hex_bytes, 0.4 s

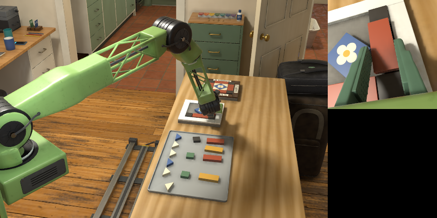R 248 1022 1800, 19 58 79, 97 0 -23, 33. Base. Camera 1886, -1 49 87, 100 1 0

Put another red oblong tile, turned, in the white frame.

7B7811831800800800B7E800800800
